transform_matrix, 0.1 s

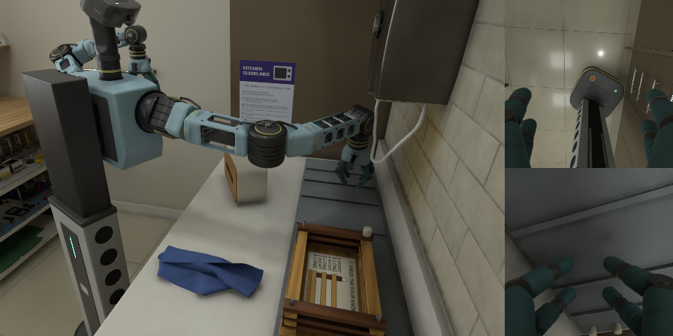R 473 -609 64, 24 5 -97, -19 98 0, 29, tips 18 -23 131, 19 22 131, -19 22 131, -19 -22 131. L 322 260 222, 0 0 -100, 48 -88 0, 112, tips 19 66 131, 19 -66 131, -19 -66 131, -19 66 131. Base. Camera -467 -932 563, 71 55 -45, 62 -78 2
right matrix: -0.953 -0.188 0.237 0.473 -0.181 0.982 0.047 -0.609 -0.242 0.002 -0.970 0.064; gripper: 0.029; thumb: 0.018 -0.023 0.131; index: 0.019 0.022 0.131; middle: -0.019 0.022 0.131; ring: -0.019 -0.022 0.131
left matrix: 0.878 0.478 -0.004 0.322 0.478 -0.878 0.001 0.260 -0.003 -0.002 -1.000 0.222; gripper: 0.112; thumb: 0.019 0.066 0.131; index: 0.019 -0.066 0.131; middle: -0.019 -0.066 0.131; ring: -0.019 0.066 0.131
base: 0.000 0.000 0.000

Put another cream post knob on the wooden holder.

right matrix: -0.952 -0.187 0.242 0.533 -0.182 0.982 0.043 -0.580 -0.246 -0.003 -0.969 0.067; gripper: 0.030; index: 0.019 0.023 0.131; middle: -0.019 0.023 0.131; ring: -0.019 -0.023 0.131
left matrix: 0.878 0.478 -0.004 0.322 0.478 -0.878 0.000 0.260 -0.004 -0.002 -1.000 0.222
